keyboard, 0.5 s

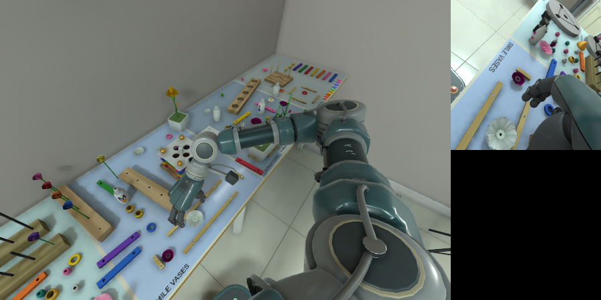R -105 550 233, 0 100 0, -64 0 -77, 78, tips 15 0 125, 24 92 126, 6 92 126, -10 40 66, -21 39 59. Base. Head -34 49. Camera 630, 0 75 66, 100 0 0

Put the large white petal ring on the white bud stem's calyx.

> f51 w1 x12 thumb 0 3 0 index 0 -6 0 middle 0 -8 0
